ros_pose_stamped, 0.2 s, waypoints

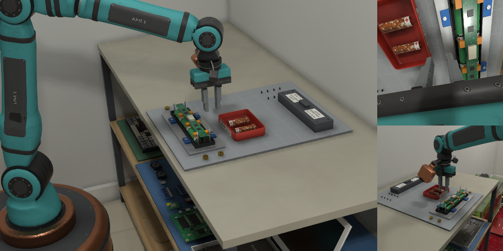R 670 -104 82, -1 0 -100, -97 -25 1, 26. Camera 541 -1786 898, 3 89 -46, 100 -7 -7
pose: {position: {x: 0.6702, y: -0.1045, z: 0.0818}, orientation: {x: 0.792, y: -0.611, z: -0.003, w: 0.003}}
gripper: {position: 0.0259}

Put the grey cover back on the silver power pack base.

pose: {position: {x: 0.8525, y: -0.0817, z: 0.0812}, orientation: {x: 0.787, y: -0.617, z: 0.000, w: 0.001}}
